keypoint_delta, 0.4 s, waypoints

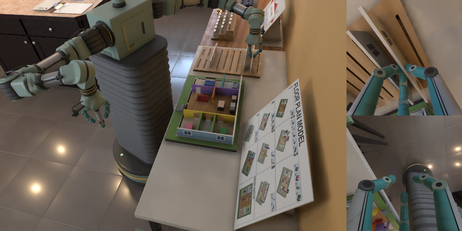R -352 717 723, 0 100 0, -46 0 89, 44, tips 0 -30 147, 26 15 147, -26 15 147. L 419 865 1359, 4 100 -1, 95 -4 -29, 1, tips 0 10 145, 5 -6 143, -5 -6 143. Base. Camera 928, -5 70 71, 100 8 0

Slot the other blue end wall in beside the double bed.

R500500500498500504501500496t500500500i500500500m500500500 L500460500519499494481501506t500476484i476517478m524516479 B500500500
